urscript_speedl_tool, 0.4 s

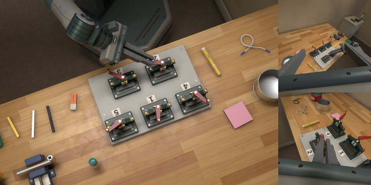R 15 1125 437, 79 58 -18, -22 0 -98, 7. L 335 742 638, -49 45 -75, -85 -41 31, 128. Camera 2064, -1 96 28, 100 2 0

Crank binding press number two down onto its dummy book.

speedl(in_tool([0.079, -0.112, 0.111, 0.00, 0.00, 0.00]), a=5) # right
rq_move(255) # right
speedl(in_tool([0.001, 0.001, 0.001, 0.00, 0.00, 0.00]), a=5) # left
rq_move(0) # left
